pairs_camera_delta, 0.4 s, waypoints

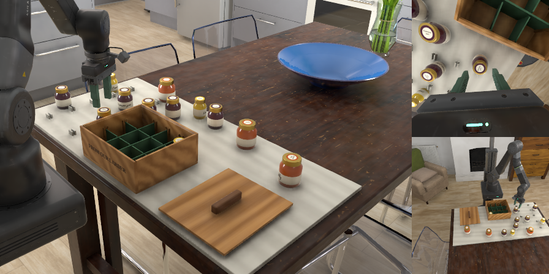R -304 -112 1345, -2 87 50, -32 47 -82, 55. Base. Camera 697, 2 -87 -50

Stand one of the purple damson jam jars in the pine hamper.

position x=-1 y=+25 z=+15 | base forward=+0 left=+0 turn_left=+0.0
